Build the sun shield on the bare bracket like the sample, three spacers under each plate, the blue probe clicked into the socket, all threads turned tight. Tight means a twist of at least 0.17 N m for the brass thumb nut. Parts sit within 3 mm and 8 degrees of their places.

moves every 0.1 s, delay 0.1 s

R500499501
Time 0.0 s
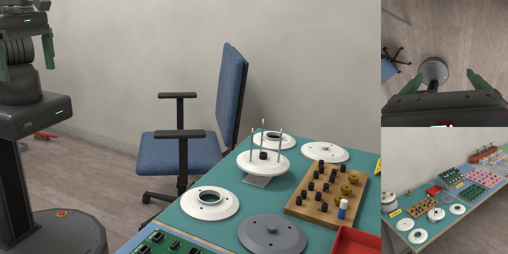C523 R410551444500600500453500412110e373450517

B503500500
B510500500
B520500500
B531500500
B541500500
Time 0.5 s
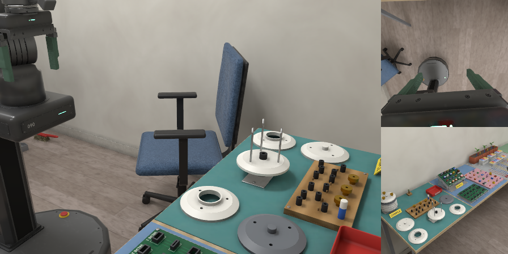C523 R415551442500600500453500412110e377450515

B549500500
R501501500 B556500500
B561500500
B565500500
B567500500
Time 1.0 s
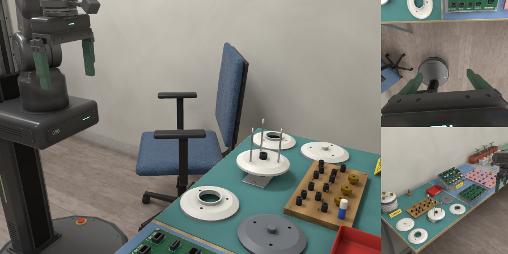C523 R441551428500600500453500412110e401450503

B568500499
B568500499
B566500500
B562500500
B556500500
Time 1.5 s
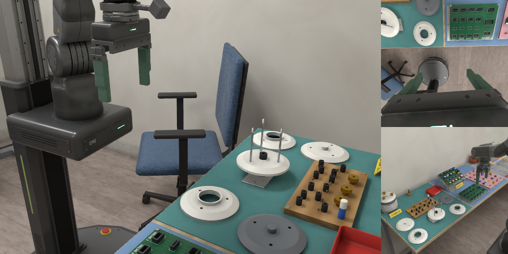C523 R473551410500600500453500412110e433450485

B549500500
B542500500
B533500500
B523500500
B512500500
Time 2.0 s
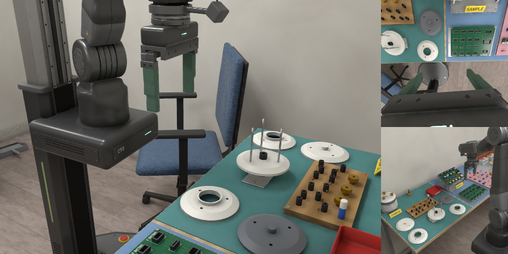C523 R493551399500600500453500412110e455450473

hold
hold
hold
hold
hold
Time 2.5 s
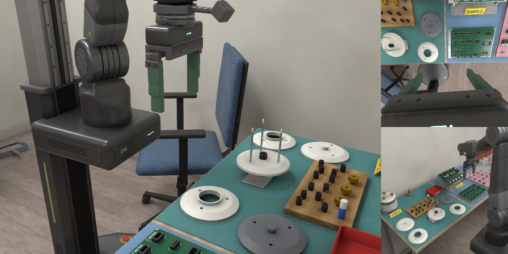C523 R494551399500600500453500412110e458450472

hold
hold
R513503502500500500460
R527506502500500500460
R540511503500500500460
R546514503
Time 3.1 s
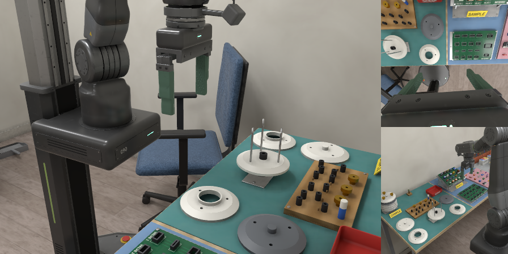C523 R500553399500600500453500412110e461451470

R548516503500500500460
R548517503500500499460
R548518504500500499460
R548518504500500499460
R547519503499500500462
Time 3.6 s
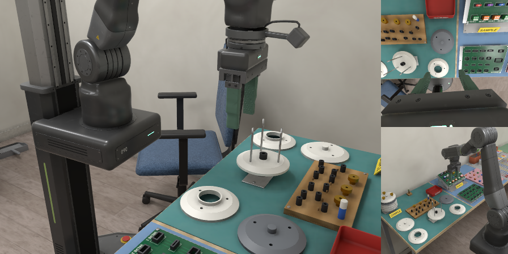C523 R526562400500600500452500412064e477457464

R546520503
R546521503500500499500
R545522503
R544524503
R543526504
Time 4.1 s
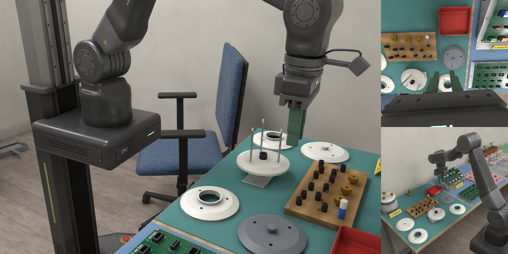C523 R551573401499600500452500412026e495469459

R541528503
R540531503
R536535502
R530537502
R519535501
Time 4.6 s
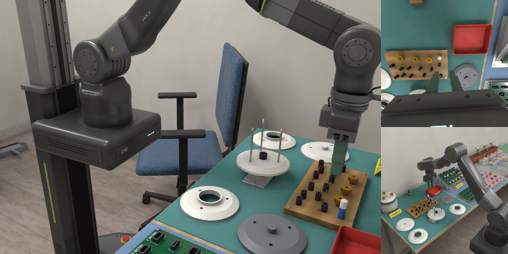C523 R574590402499600500453500412026e513486455

R510530501
R503517501
R500505501
hold
hold
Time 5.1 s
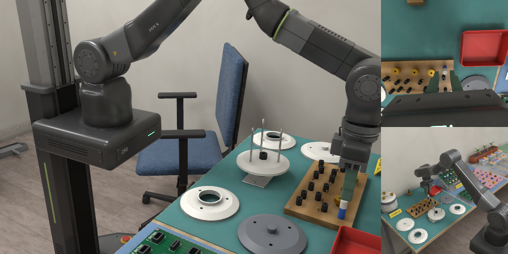C523 R580602403500600500452500412026e519495453

hold
hold
hold
R498499501
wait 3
R498509501
R497518501
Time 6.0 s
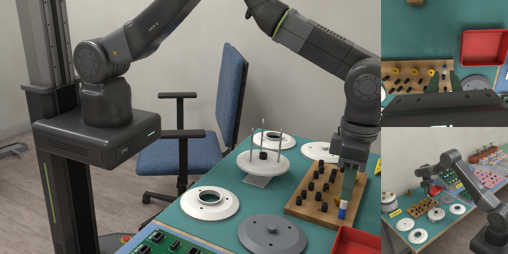C523 R579602403500600500452500412026e519495453

R498523500
R499520500
R499515501
R499508501
hold
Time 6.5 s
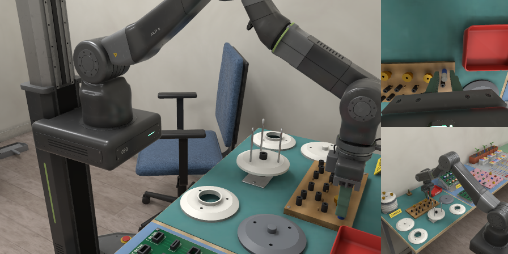C523 R579613403500600500452500412026e522500452

R499500500
hold
hold
R499499501500500500474
hold
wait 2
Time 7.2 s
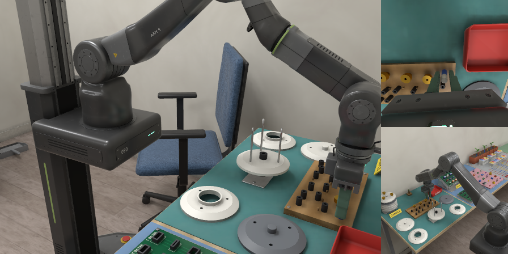C523 R579613403500600500452500412013e522500452

hold
hold
R500497500
R499485501
R498471503
R493460511
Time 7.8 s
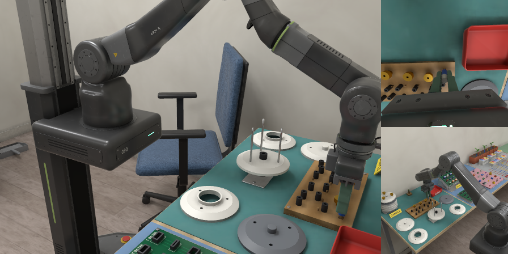C523 R579609403500600500452500412013e521499452

R487457520
R482458527
R478463532
R476468536
R475471538
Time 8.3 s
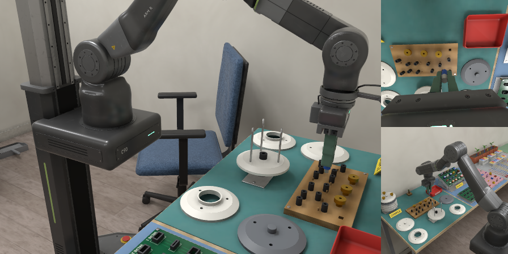C523 R571589416500600500453500412013e510480461

R474474539
R473477540
R473481542
R472486543
R471494543
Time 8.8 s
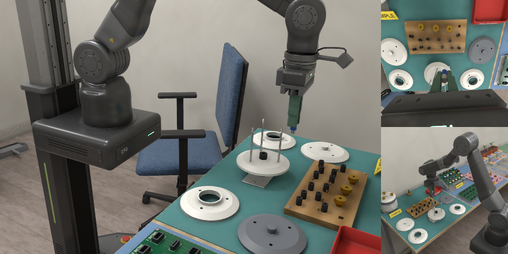C523 R557577437500600500452500412013e495463476

R473504541
R482523528
R491540513
R497543503
R499535500
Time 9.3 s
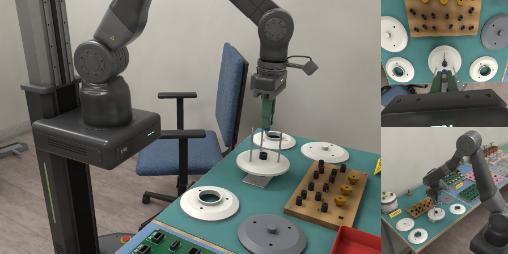C523 R547588452500600500452500412013e491460483

R499519500
hold
hold
hold
hold
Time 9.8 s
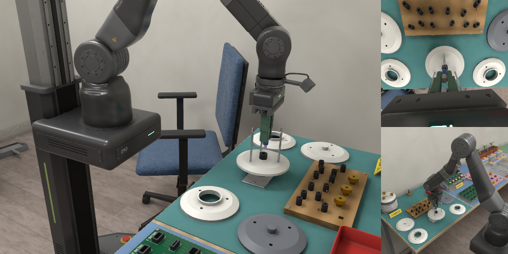C523 R547595452500600500452500412013e497464481

hold
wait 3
R498505501
R496510501
R497510501
R499507500
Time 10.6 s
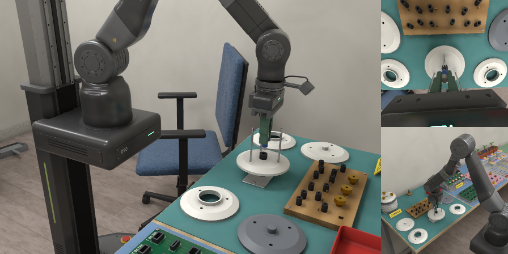C523 R547597452500600500452500412013e499465481

R499506500
R498506500
R499508500
R499510500
R499511500
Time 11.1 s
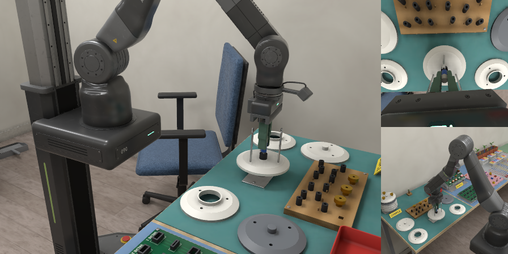C523 R546600452500600500453500412013e501466480

R499513501
hold
hold
hold
R499504500
R499500500
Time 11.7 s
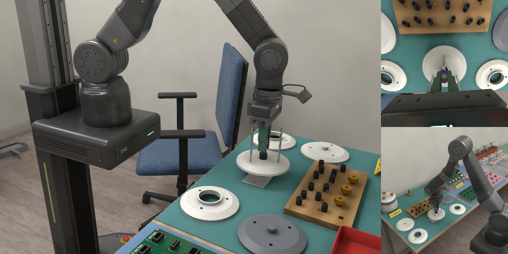C523 R547601452500600500453500412013e502467480

R499499501
R499498501
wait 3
R499498501500500500510
R499498500500500500509
hold
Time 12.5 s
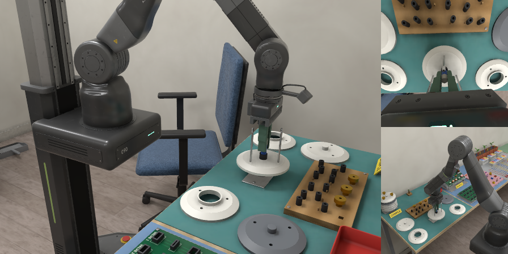C523 R547601452500600500452500412013e501467480

hold
R499492500
R499479501
R501465499500499500500
R504455496500497500500
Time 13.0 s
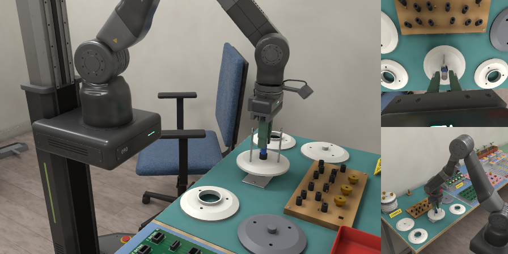C523 R547597452500600500452500412022e498464481

R513457488500495500500
R523467478500494500500
R531485471500493500500
R534504468500493500500
R532521470500493500500
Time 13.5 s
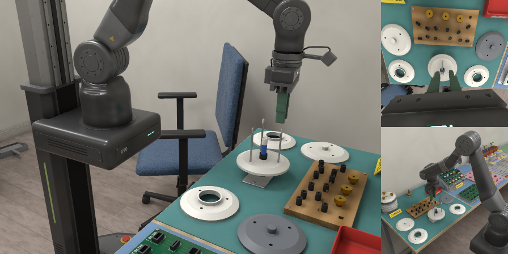C523 R556579444500600500461500408022e494462480

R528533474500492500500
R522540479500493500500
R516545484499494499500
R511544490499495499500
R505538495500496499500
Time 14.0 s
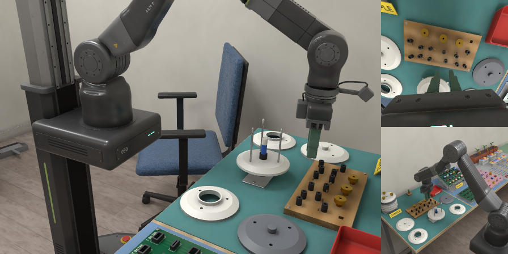C523 R570597431500600500473500404022e511478470

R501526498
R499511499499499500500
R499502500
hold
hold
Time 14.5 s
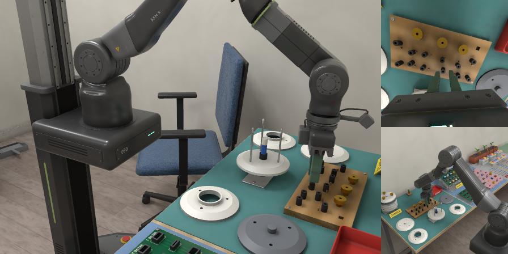C523 R572609429500600499477499403022e517485467

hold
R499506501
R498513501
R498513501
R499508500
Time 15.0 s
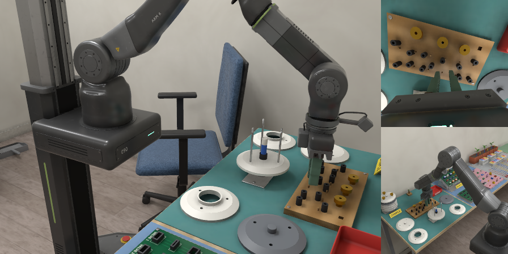C523 R572611429500600499477499403022e518486467

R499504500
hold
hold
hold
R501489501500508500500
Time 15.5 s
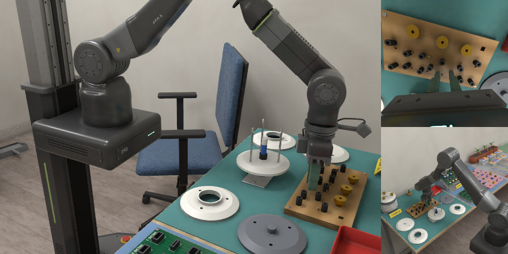C523 R571614429500600499477499403022e520488466

R502481503500517500500
R505483506500528499500
R507490508500538499500
R509495509500542500500
R510497510501543500500
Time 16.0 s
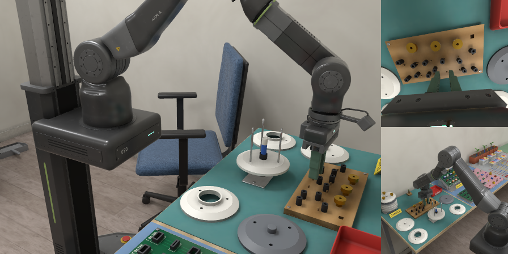C523 R574608432500600499435500424022e518485468

R510501510501540500500
R509503510500535500500
R506502507500521499500
R501501503500507499500
R498500500500501500500
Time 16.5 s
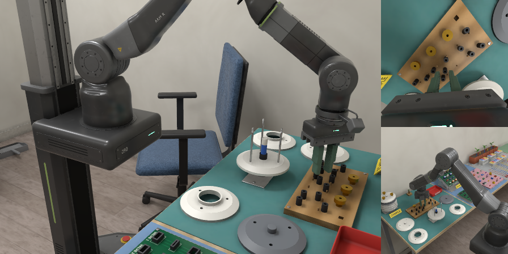C523 R579608436500600500404500471022e520487471

hold
hold
R498506500
R497513500
R497513500
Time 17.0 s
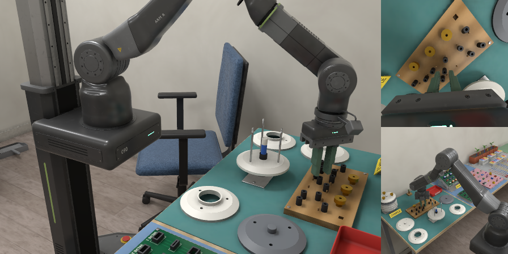C523 R578611436500600500404500471022e521487471

R499508499
hold
hold
R499499501
hold
R499499500500500500487
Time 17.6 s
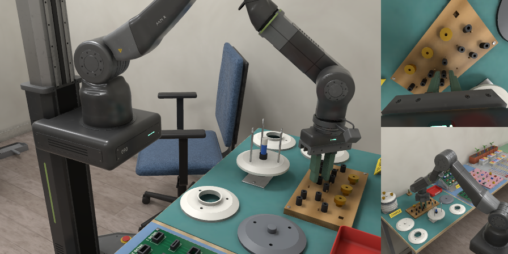C523 R578614436500600500404500471022e522490470

hold
hold
hold
hold
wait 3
R499497501
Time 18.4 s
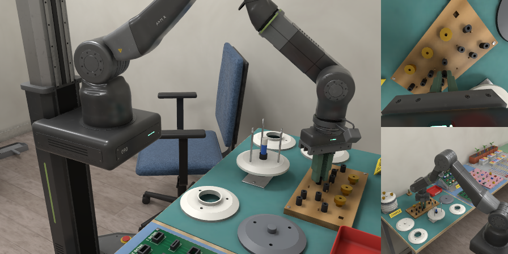C523 R578614436500600500404500471012e522490470

R498485501500500500496
R496470502
R490459508
R482454515
R475455520
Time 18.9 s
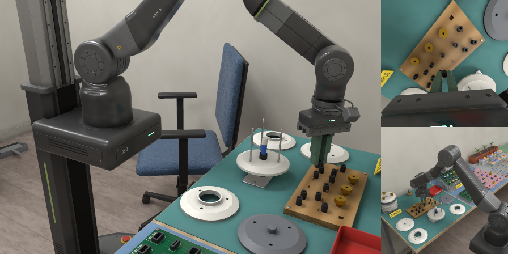C523 R576601438500600500404500471012e517482473

R470459523500500500500
R468464526
R466467528
R464471530
R463476530
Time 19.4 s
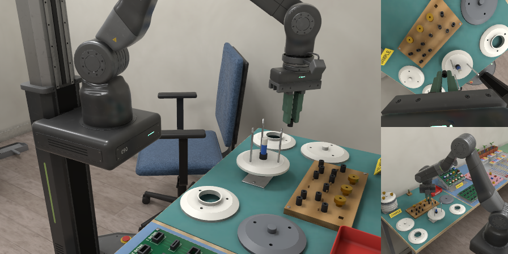C523 R559580452500600500404500471012e497463482

R468488525
R477500518
R488504510
hold
hold
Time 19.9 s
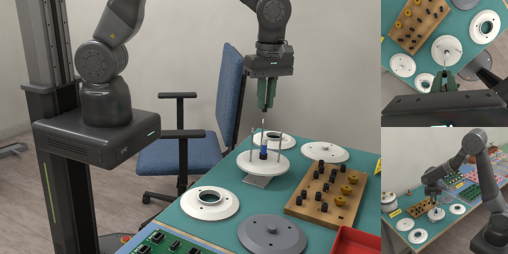C523 R547577462500600500404500471012e484456489

R499500500
hold
hold
R499499500
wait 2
R499505500
R499510501
R499511501
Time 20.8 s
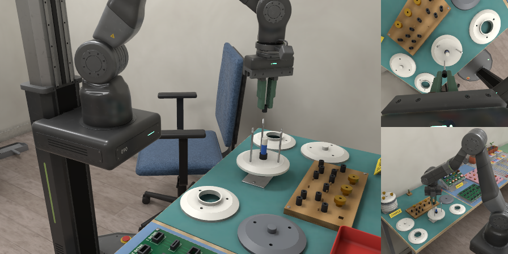C523 R547578462500600500404500471012e485456489

R499509500
R499507500
R499508500
R499517500
R499527500
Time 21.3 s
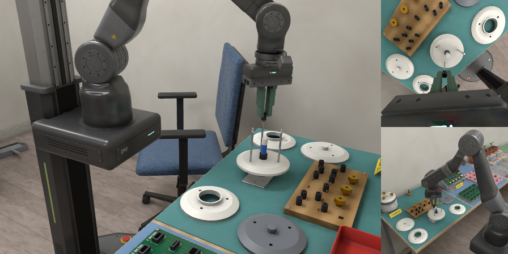C523 R547583462500600500404500471012e488458488

R499532500
R499532500
R499531500
R499529500
R499520500
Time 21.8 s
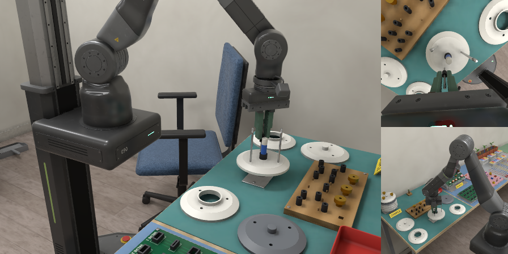C523 R547599462500600500404500471012e500465486

R499509500
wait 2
R499500500
hold
R499500500500500500510
R499500500500500500508
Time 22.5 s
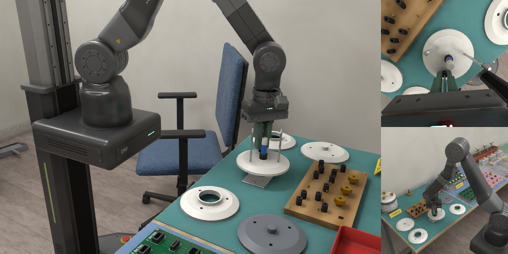C523 R547605462500600500404500471012e504468486

hold
hold
R499497500
R499486500
R499472500
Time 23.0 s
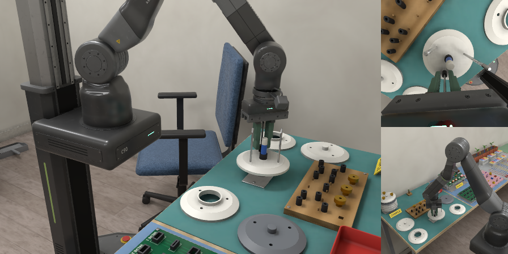C523 R547604462500600500404500471020e504468486

R498459500
R499452500
R502450499500501500500
R507455495500502500500
R520476487500504500500
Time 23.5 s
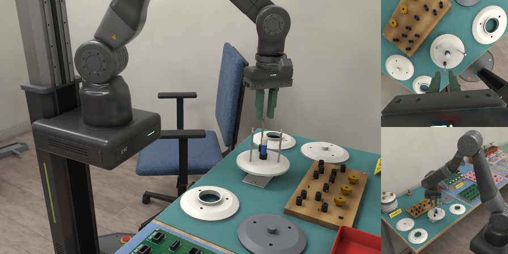C523 R548581462500600500404500472020e489458488

R533500479500506500500
R539518476500507500500
R538526477500508500500
R534531479500508500500
R531534480500508500500
